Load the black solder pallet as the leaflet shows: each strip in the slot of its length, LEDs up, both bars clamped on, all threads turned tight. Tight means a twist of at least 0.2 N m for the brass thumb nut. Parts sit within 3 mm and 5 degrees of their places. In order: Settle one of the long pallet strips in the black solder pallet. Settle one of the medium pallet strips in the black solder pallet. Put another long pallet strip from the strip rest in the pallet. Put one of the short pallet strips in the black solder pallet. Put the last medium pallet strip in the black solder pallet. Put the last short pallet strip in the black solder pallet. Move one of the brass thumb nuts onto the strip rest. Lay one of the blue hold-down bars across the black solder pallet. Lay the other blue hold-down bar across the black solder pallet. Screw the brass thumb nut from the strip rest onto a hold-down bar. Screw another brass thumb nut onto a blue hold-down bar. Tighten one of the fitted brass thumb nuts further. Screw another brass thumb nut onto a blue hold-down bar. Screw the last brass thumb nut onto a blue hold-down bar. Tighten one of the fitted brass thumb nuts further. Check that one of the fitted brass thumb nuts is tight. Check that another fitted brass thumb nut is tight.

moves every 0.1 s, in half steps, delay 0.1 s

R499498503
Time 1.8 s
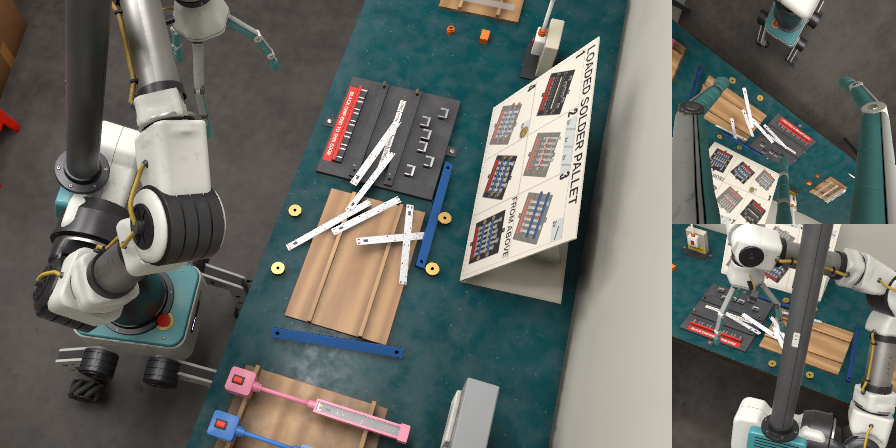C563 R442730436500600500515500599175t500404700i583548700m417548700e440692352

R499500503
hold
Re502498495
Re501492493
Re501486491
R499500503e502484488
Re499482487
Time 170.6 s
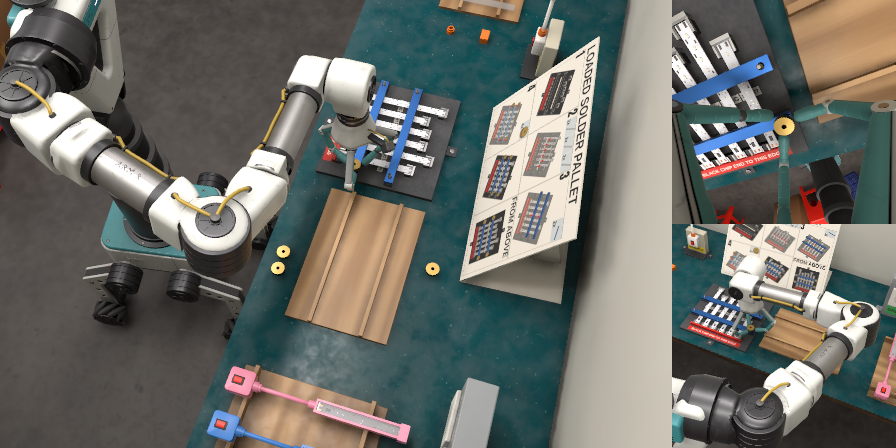C563 R497810440500600500411500454031t500478667i519511667m482511667e445727365

R499498503499392498500
hold
R499498503
hold
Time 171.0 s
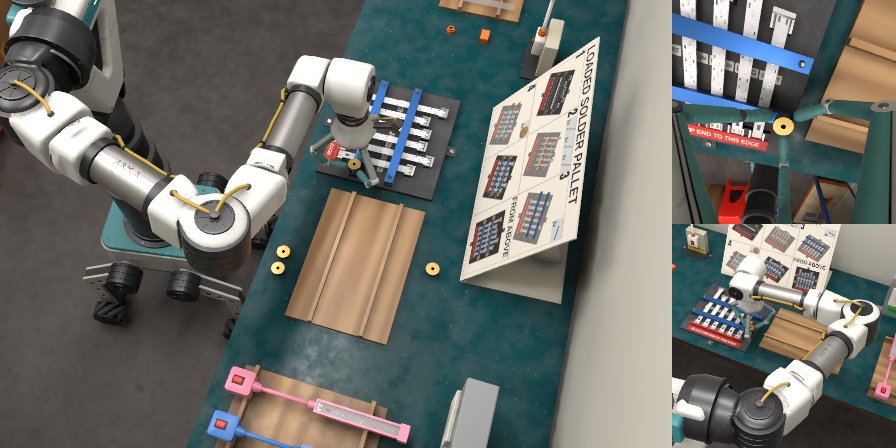C563 R497810440501600500449500414031t500478667i519511667m482511667e445725365

hold
hold
R498498501500504500500t500503500i498499500m502499500
R498498501500514500500t500505500i496498500m504498500
R499498503500554500500t500505500
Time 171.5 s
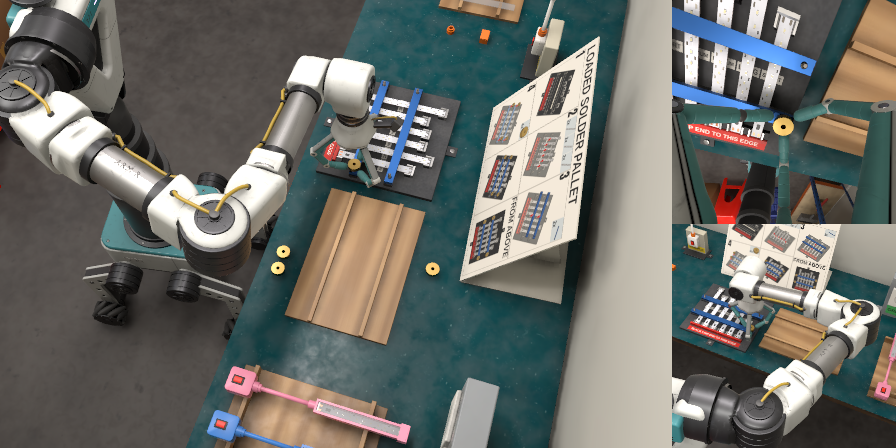C563 R497810440501600500450500413029t500479667i518511667m482510667e445725364

R499498503500596500500t500505500i496498500m499500500
R499498503500628500500t500499500i496498501
R498498501500644500500t500501499i500500501m501499499e499510498
R496498502500650500500t500505497i495497497m508496497
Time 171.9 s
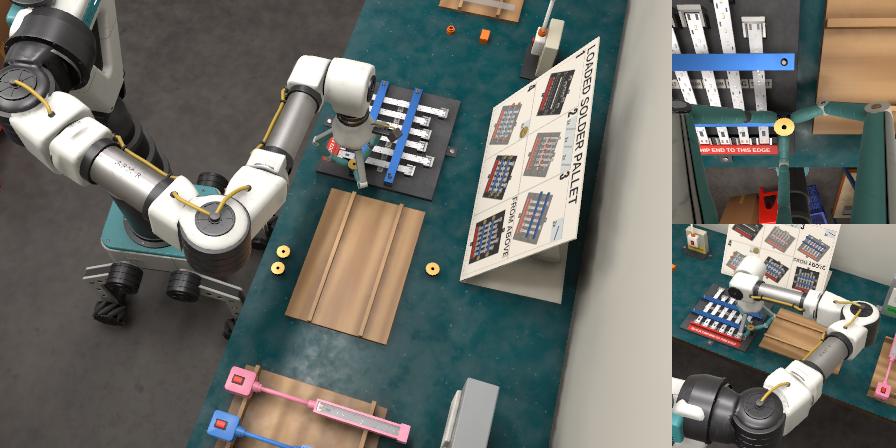C563 R497810440501600500420500441023t500483668i514508668m483510667e445727365

R497498503500652500500t500511494i488494492m514492493
R499496503500652500500t500514492i484491490m516489491
R499496503502652499500m514489491e497510499
R501496502502652499500i485492491
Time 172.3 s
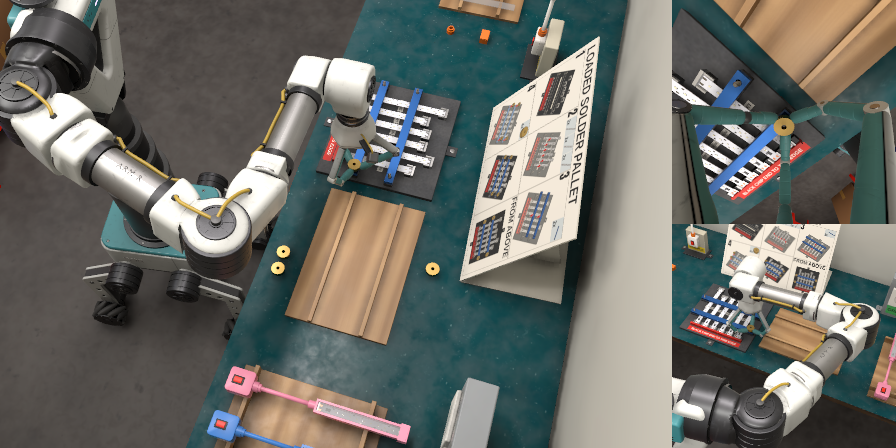C563 R497810440500600500402500519019t500485666i514508667m487510666e445729364

R501496502500654500500
R501496502500654500500
R501496502500654500500e498512501
R501496502500654500500
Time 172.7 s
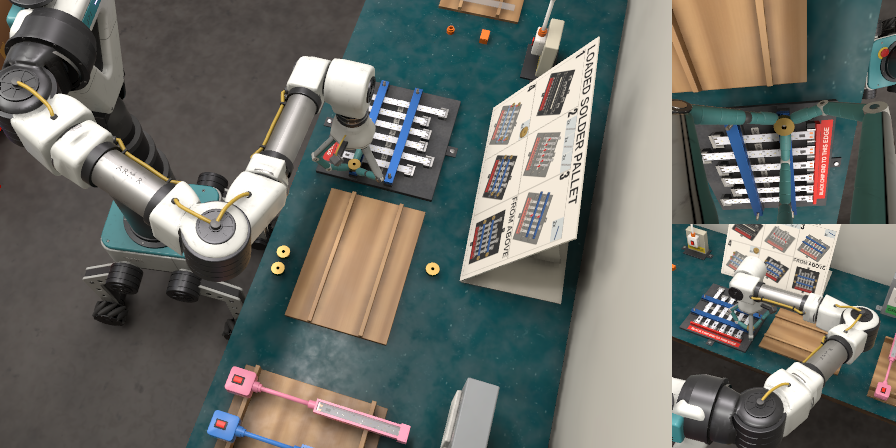C563 R497810440500600500448500585019t500485666i513508667m487510666e445731364

R501496502500654500500
R501496502500652500500
R503496501500652500500e497514499
R503496501500652500500
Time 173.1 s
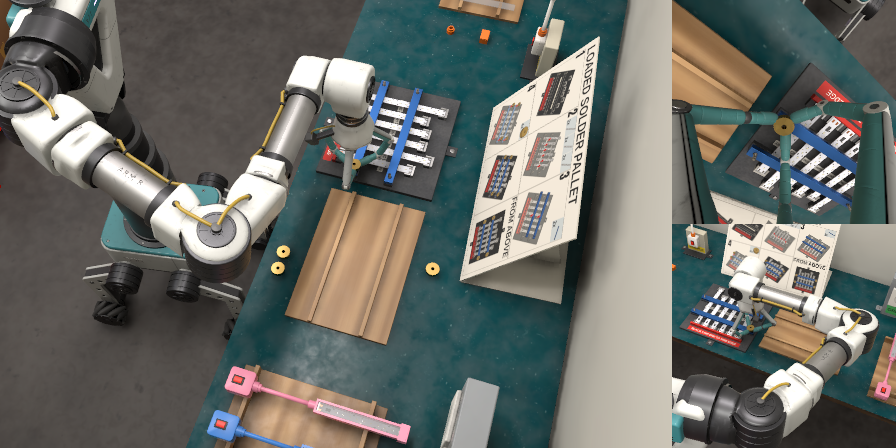C563 R497810440500600500529500596019t500485666i514508667m487510666e444733365

R503496501500654500500
R502496499500654500500e497514499
R502496499500654500500i486492492m512488492
R500496500502654499500
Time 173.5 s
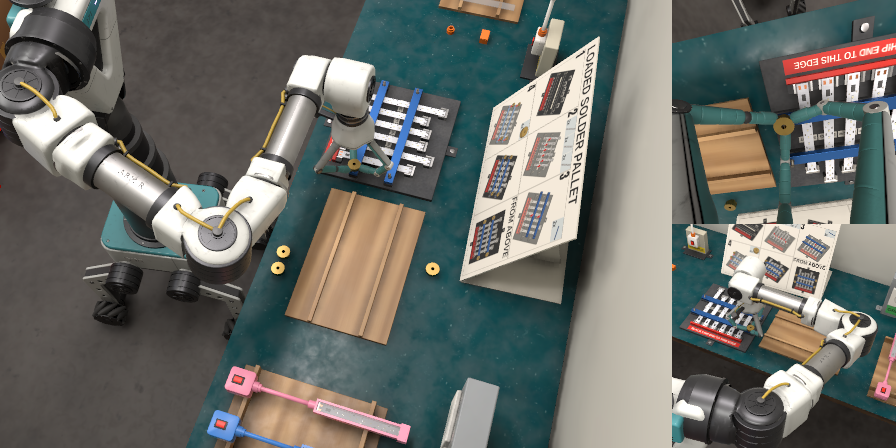C563 R497810440500600500590500543019t500485666i514507667m487510666e444736365

R500496500502654499500
R500496500500654500500e496518500
R500496500500654500500
R500496500500652500500
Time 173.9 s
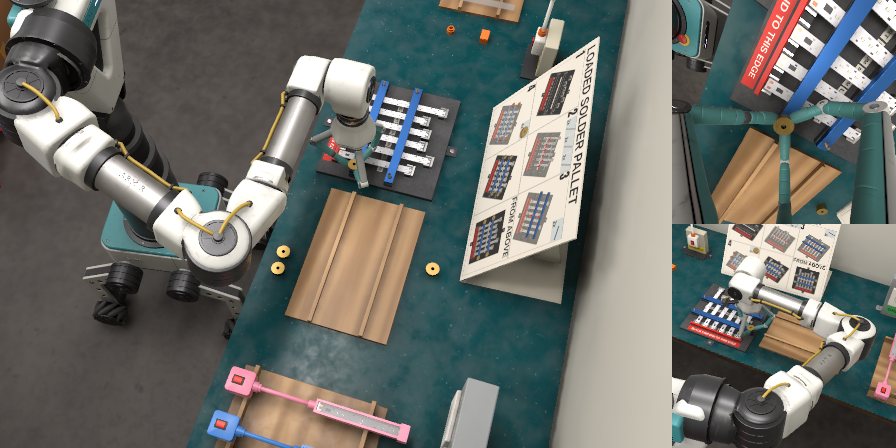C563 R497810440500600500592500462019t500484666i514507667m487509666e444739365

R500496500500652500500e494518500
R500496500500652500500
R498496501500646500500
R498496501500608500500
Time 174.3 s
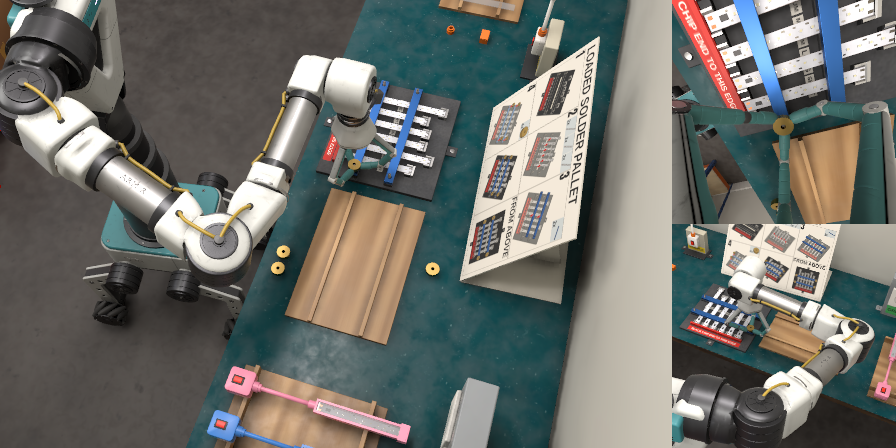C563 R497810440500600500534500406019t500484666i513507667m486509666e443742366

hold
Rt500511494i489493494m511490493
R498496501499510498500t500512493i488492493m512489491
Rt500509495i492494495m508491494
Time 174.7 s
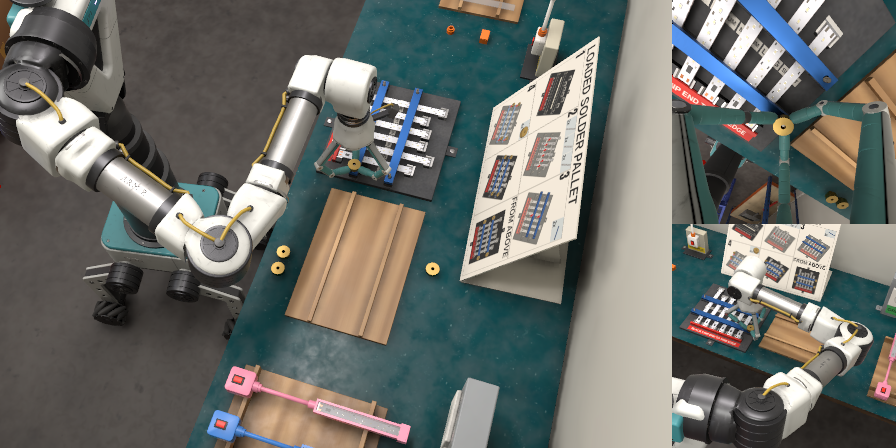C563 R497810440500600500488500401019t500484666i513507667m486509667e443744366

hold
hold
R499496503500496500500t500507497i494496497m507494496
R499496503500484500500t500503499i498499499m503498499
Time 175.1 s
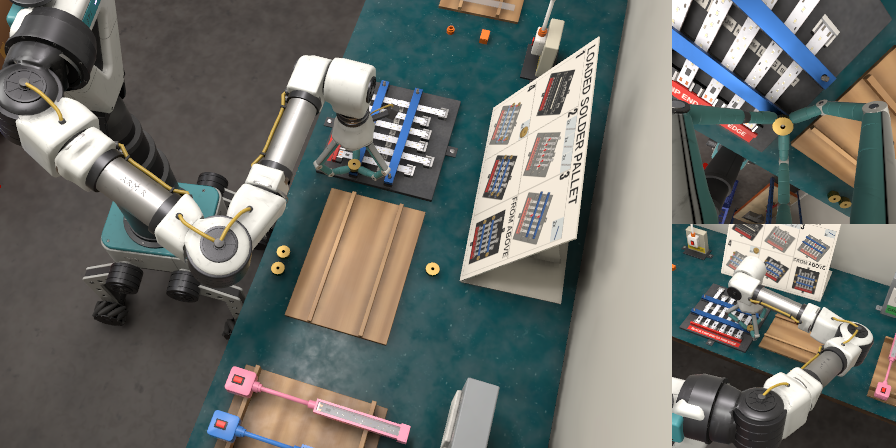C563 R497810440501600499486500401019t500483666i513507667m485508667e443744366

R499496503500446500500t500499500i501500500m500500501e502488495
R499498503500404500500i501500500m499500500
R497498503500372500500t500498499i501500499m499501499
R496498502500356500500t500498499i502501499m498501499e502478495
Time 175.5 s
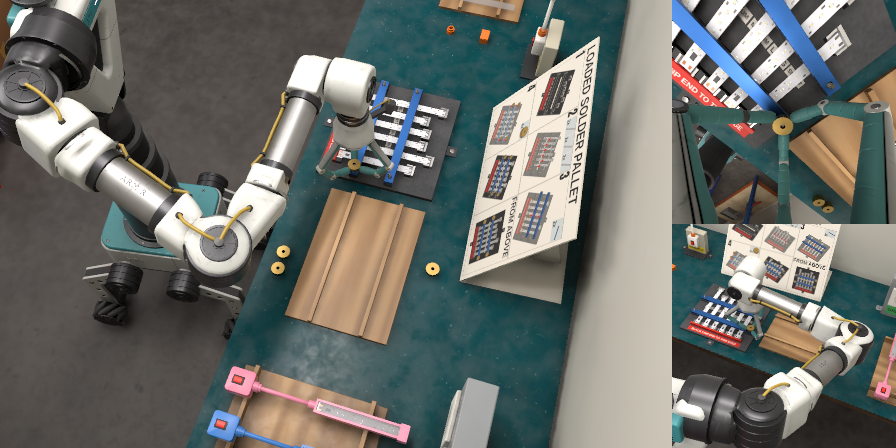C563 R497810440501600500510500400023t500482667i515508668m484509668e443743366

R496498502498350501500t500497500i502501500m498502500
R498496501498348501500t500498500i502501500
R499498503498348501500i503502500
R499498503500348500500t500500501i502502500e503480497
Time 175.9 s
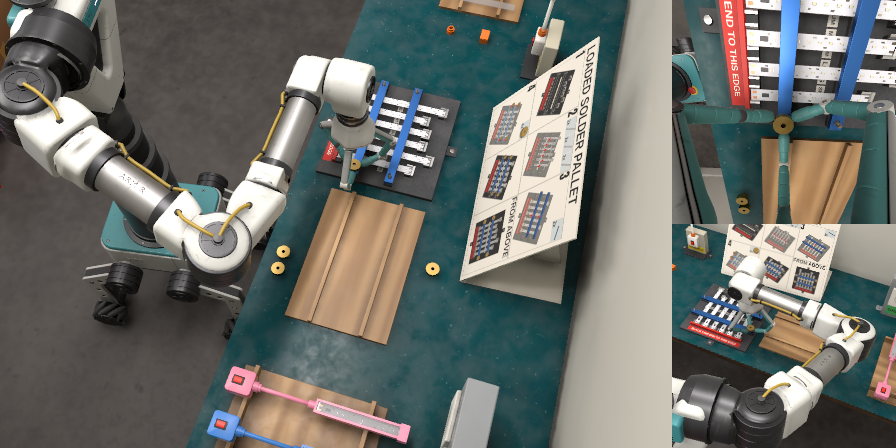C563 R497810440501600500578499438028t500479666i517509667m482510667e443739365

R499498503500348500500
R498496501500346500500
R496498502498346501500m499500500
R499496503498346501500e502480499
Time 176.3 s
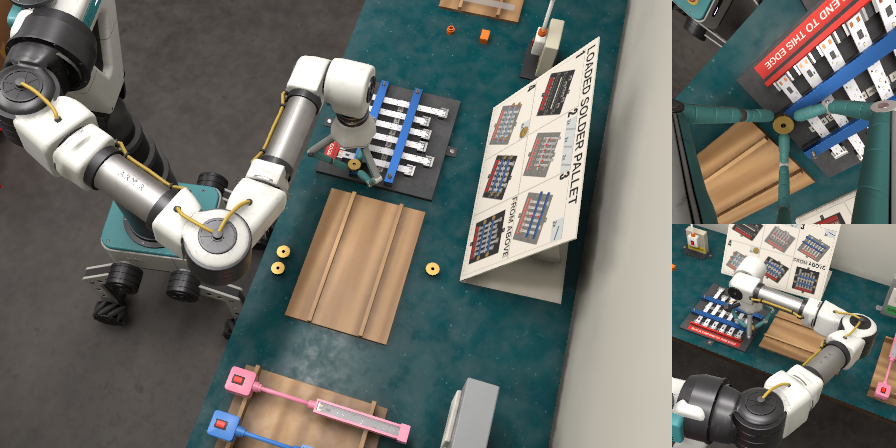C563 R497810440501600500599499516030t500479667i519510667m482511667e444736365

R499496503500348500500
R499498503500348500500
R498498501500348500500
R499498503500346500500e504480500
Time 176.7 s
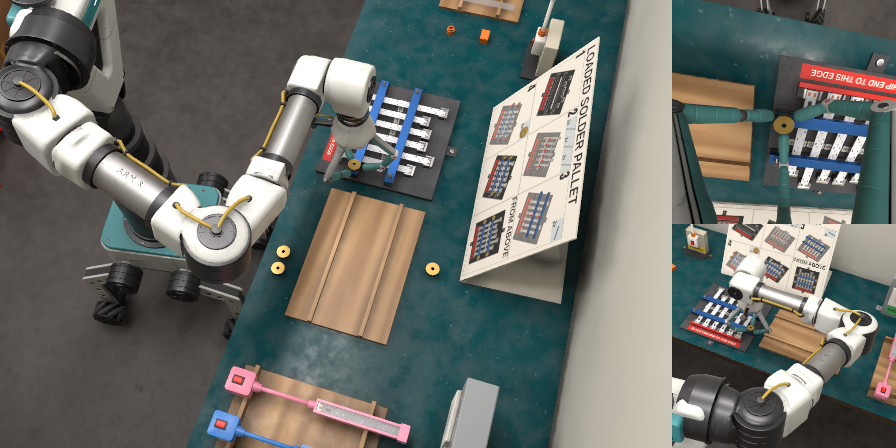C563 R497810440500600500554500584031t500479667i519511667m481511667e444734364

R499496503500346500500
R497498503498346501500
R498496501499348498500
R499498503499348498500
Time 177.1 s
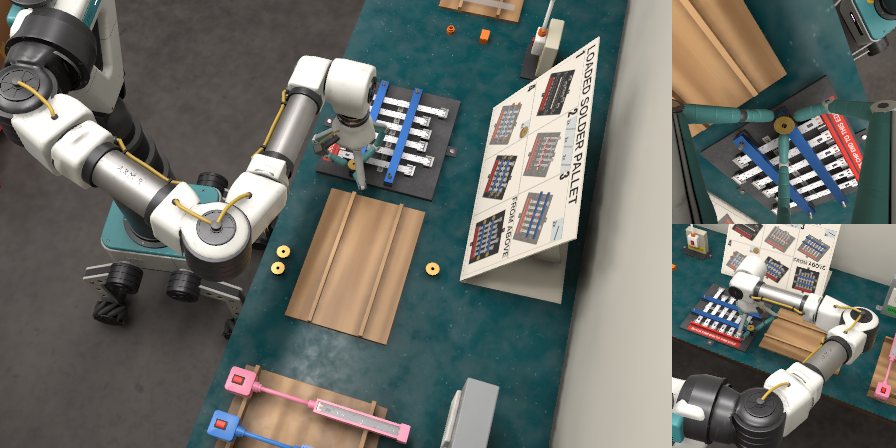C563 R497810440500600500473500596031t500479667i519511667m481511667e445731364

R498498501500348500500e498488496
R497498503500346500500
R499496503500346500500
R497496503500346500500e502486499
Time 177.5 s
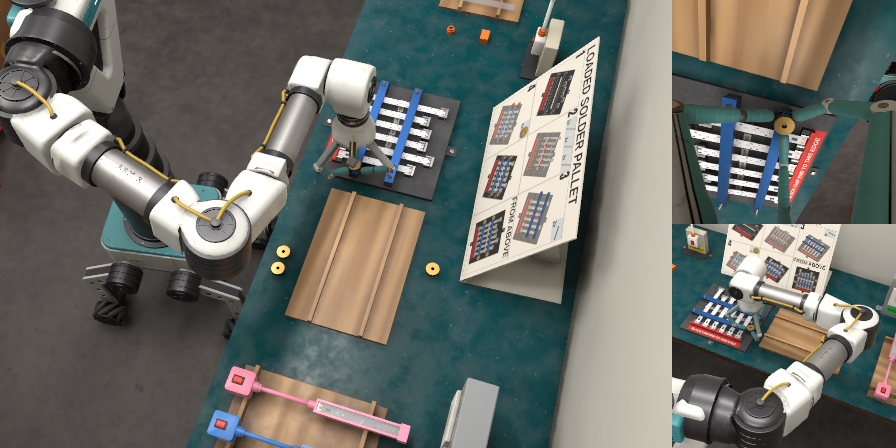C563 R497810440500600500411500545031t500479667i519511667m481511667e445729364

R498498501499348498500
R498498501499348498500
R499498503500348500500
R499496503500354500500e500488500
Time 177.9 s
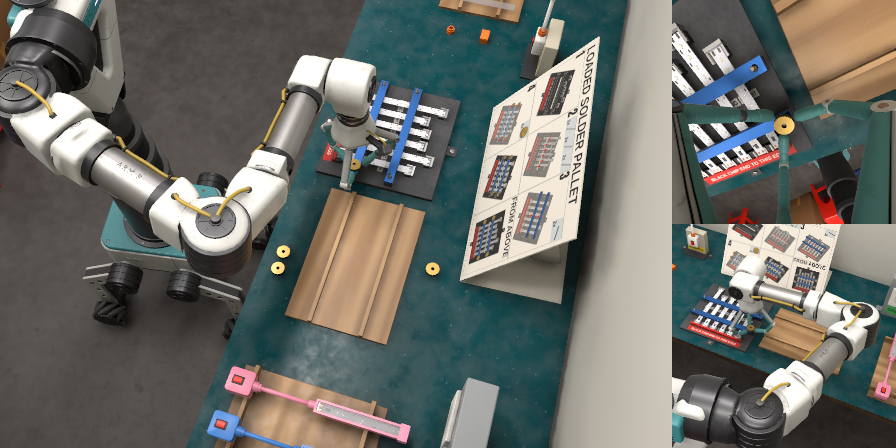C563 R497810440500600500407500464031t500479667i519511667m481511667e445727364

R499498503500394500500
R498496501500438500500
R496498502
hold
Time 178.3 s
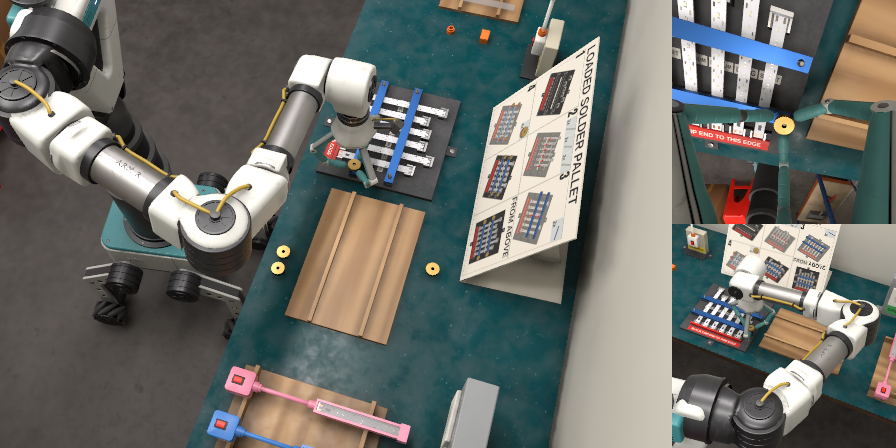C563 R497810440500600500447500415031t500479667i519511667m481511667e445726365

hold
R499498503
hold
Rt500503500i498499500m502499500
R499498503500504500500t500505500i496498500m504498500
R499498503500514500500t500505500m504498500
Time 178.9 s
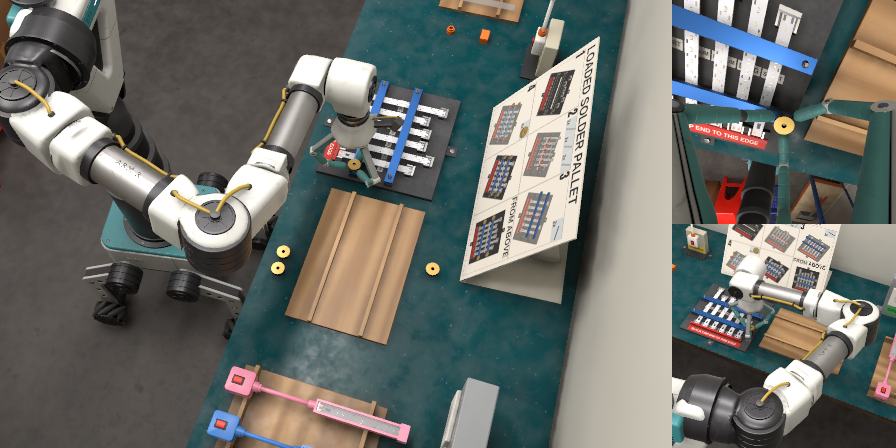C563 R497810440499600500451500413029t500479667i518510667m481510667e445726365

R498498501500554500500t500505500i496498500m504498500
R498498501500596500500t500501500i500500501m501500500
R498498501500628500500t500504497i494497497m506496497e496510495
R498498501500644500500t500510494i487494493m511492493
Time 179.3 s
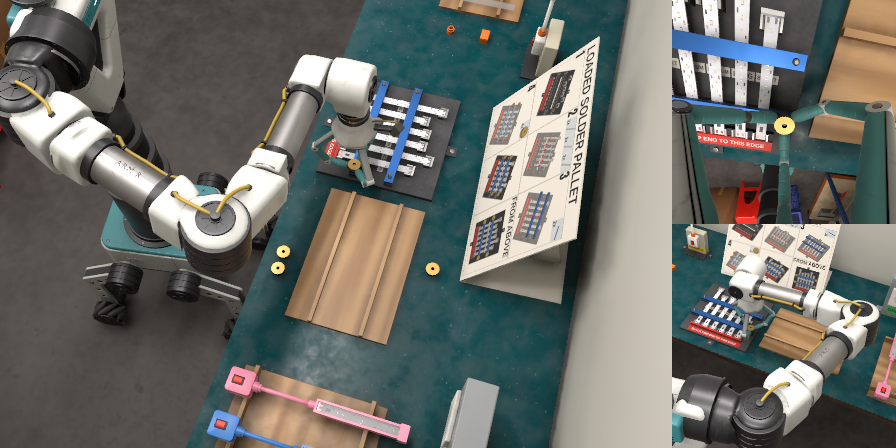C563 R497810440499600501432500427022t500484668i516508668m485509668e445726365

R499498503500650500500t500514491i483492490m515490490
R497498503498652501500t500513492e500508500
R497496503498652501500t500512493i485493491
R497496503498654501500
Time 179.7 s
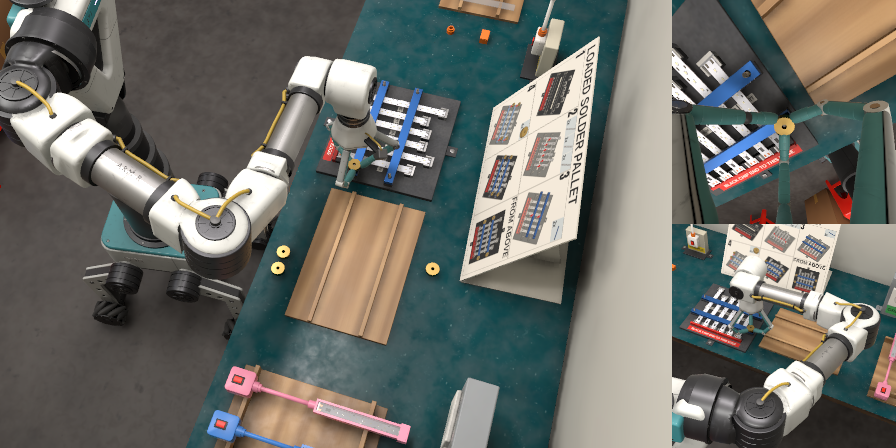C563 R497810440500600501400500497019t500485666i514507666m486509666e445728364

R497496503500654500500i485494492
R497496503500654500500e497512499
R497496503500654500500
R498496505498652501500
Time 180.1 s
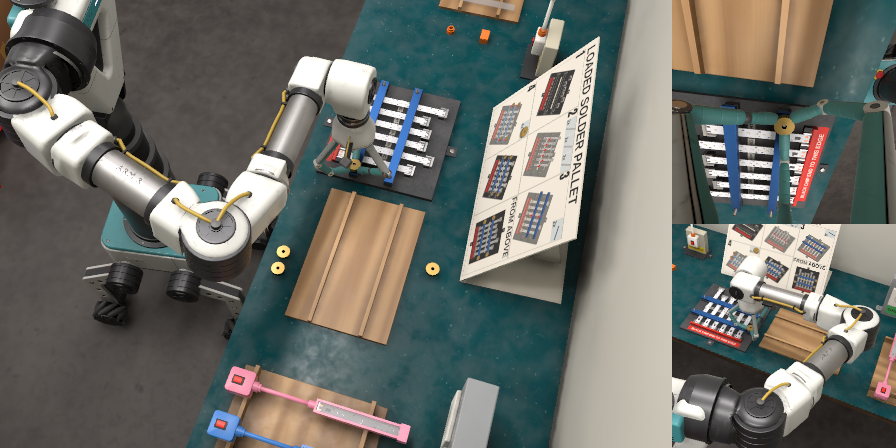C563 R497810440500600501431499573019t500485666i514507666m486509666e445730364

R500496504498652501500
R500496504498652501500e499512503
R500496504500654500500
R500496504500654500500
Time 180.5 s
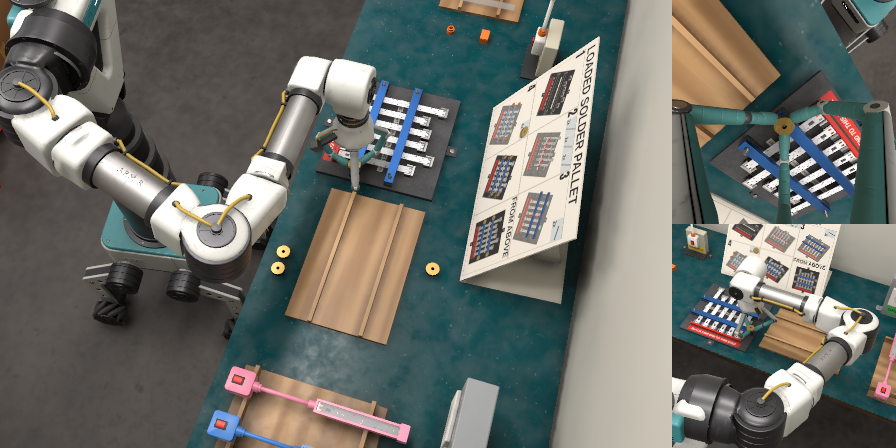C563 R496810440500600501508499600019t500485666i514507666m486509666e444732364

R499496503500654500500
R501496502498654501500e498512501
R501496502498654501500t500511494m514490492
R501496502498654501500i484495491
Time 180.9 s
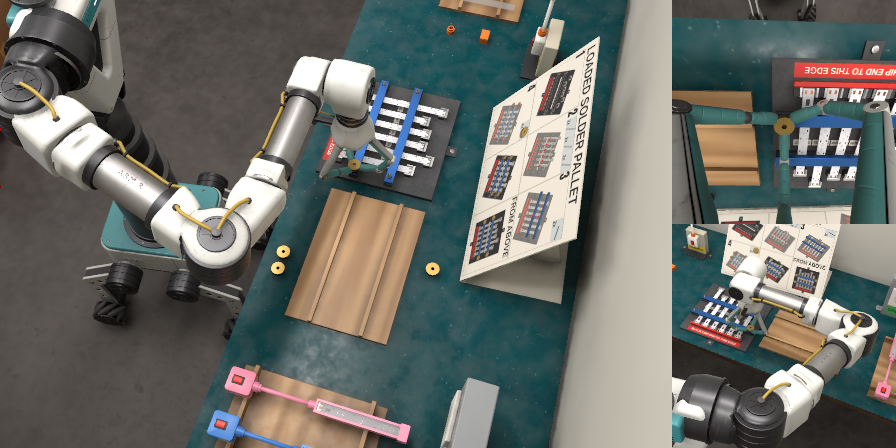C563 R496810440500600501580500561019t500485666i514507666m486509666e444735364

R501496502500654500500
R501496502500654500500e497516499
R500496500500652500500
R500496500500652500500
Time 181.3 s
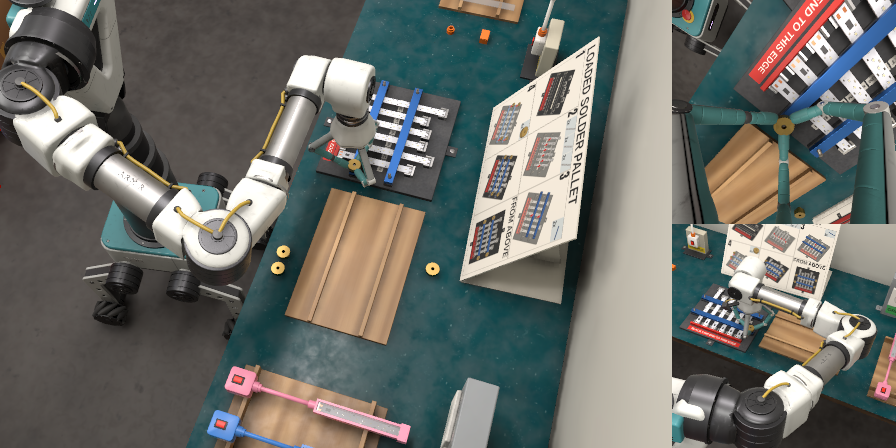C563 R497810440500600500598500481019t500485666i513508666m485508666e444738365

R498496501500654500500e496518500
R498496501500654500500
R498496501501654502500
R498496501501646502500e494518500
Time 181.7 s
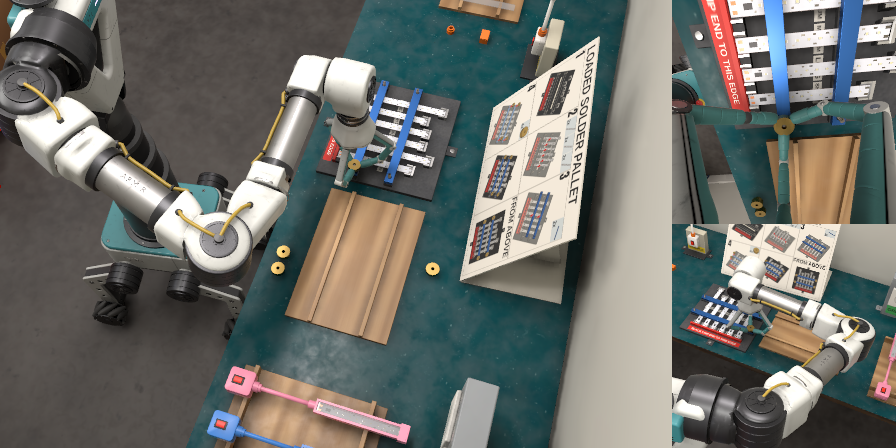C563 R497810440500600500552500414019t500485666i513508666m485508666e443740365

R498496501500606500500
R496496502500562500500
hold
hold
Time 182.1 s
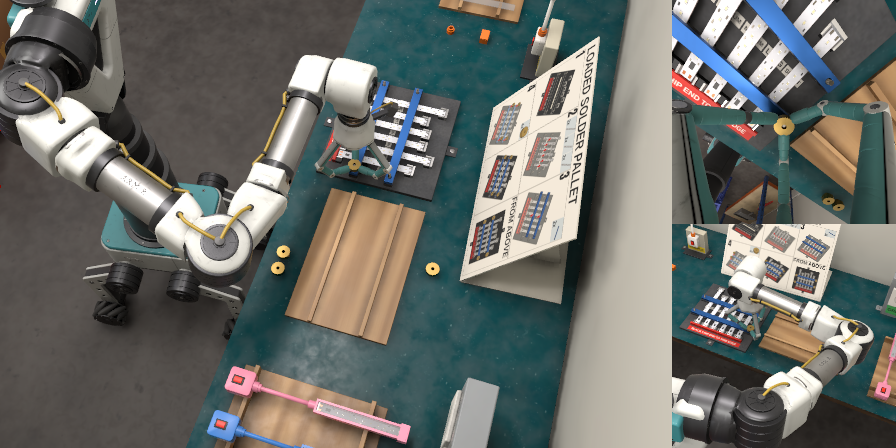C563 R497810440500600500490500400019t500485666i513508666m485508666e443743366

hold
hold
Rt500508496i488496494m511492494
Rt500503498i496498498m504497498
Rt500499500i500500501m500500501
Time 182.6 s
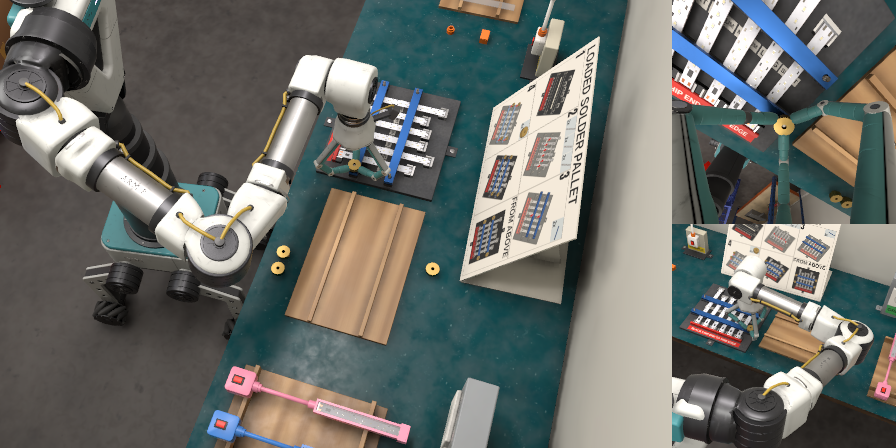C563 R497810440499600500486500401020t500484666i514508667m485508667e443743366

Rt500499500i501501500m499501500
Rt500499500m499501500
Rt500498499i501501499m498501499
Rt500495500i504503500m496502500
Rt500493500i507504500m495503500
Rt500495501i505503500
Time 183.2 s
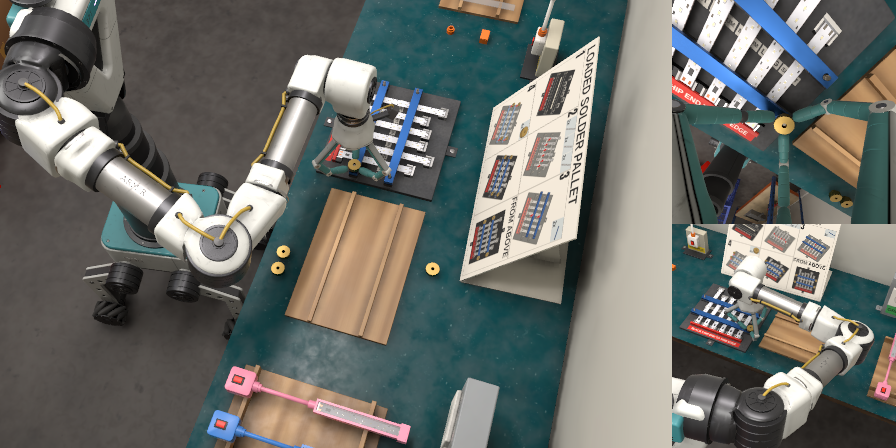C563 R497810440499600501486500401030t500479666i518511667m481511667e443743366

Ri502501500
Rt500499501
hold
R499494503
R498480501
R495464498499494498500
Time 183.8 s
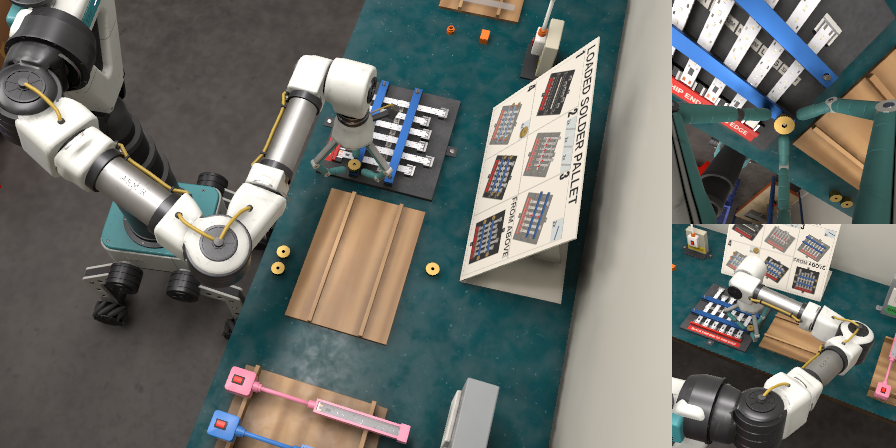C563 R497810440500600501486500401038t500475668i522513667m479512667e443743366

R476458473499468498500
R453462446500438500500
R431474414500408500500
R417484396500388500500e412472400
